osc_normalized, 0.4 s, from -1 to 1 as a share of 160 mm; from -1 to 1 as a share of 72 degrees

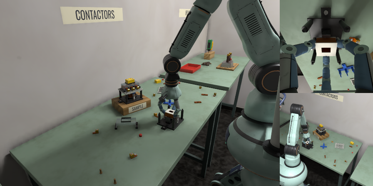R 333 94 65, 1 -10 -100, 85 -52 5, 44, tips 0 -34 146, 28 16 146, -21 12 146. Base. Camera 3 807 512, 54 -74 -41, -81 -58 -3

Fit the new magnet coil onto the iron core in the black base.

[0.001, 0.000, -0.022, 0.000, 0.000, 0.000, 0.59, 0.000, 0.000, 0.000, -0.004, -0.004, -0.006, -0.003, 0.009, 0.001, 0.000, 0.000, 0.000]
